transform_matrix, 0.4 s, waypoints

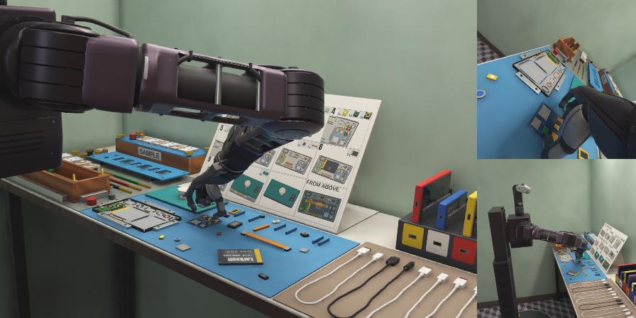R 466 -12 15, 0 0 -100, 1 100 0, 34, tips 13 7 93, 13 72 94, 6 36 62, -8 33 56, -18 33 50. Base. Camera -247 -711 387, 74 63 -24, 65 -76 3
matrix: -1.000 0.007 -0.002 0.466 0.007 1.000 0.005 -0.012 0.002 0.005 -1.000 0.015; gripper: 0.034; thumb: 0.013 0.007 0.093; index: 0.013 0.072 0.094; middle: 0.006 0.036 0.062; ring: -0.008 0.033 0.056; little: -0.018 0.033 0.050
base: 0.000 0.000 0.000

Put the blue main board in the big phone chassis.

matrix: -1.000 0.008 -0.002 0.466 0.008 1.000 -0.003 -0.010 0.002 -0.003 -1.000 -0.004; gripper: 0.035; thumb: 0.014 0.007 0.093; middle: 0.005 0.036 0.062
